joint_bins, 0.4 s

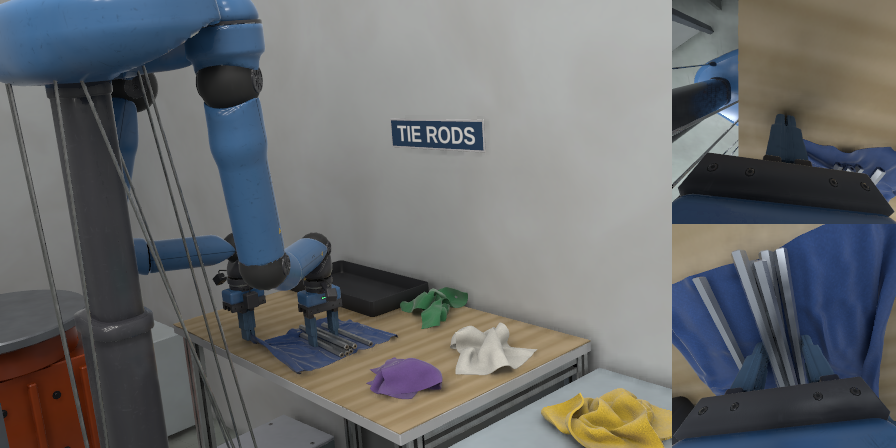R joints -37 4 84 0 -88 -48, 382 9 875, 0 0 -100, -100 10 0, 48. L joints -14 -25 111 0 -86 -77, 268 168 881, 0 0 -100, 100 -2 0, 2. Torso joints 845. Base. Camera -632 -1452 1544, 58 78 -22, 79 -61 -9

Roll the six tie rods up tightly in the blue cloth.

127 126 130 128 128 129 107 128 128 128 128 128 128 10 128 128 128 128
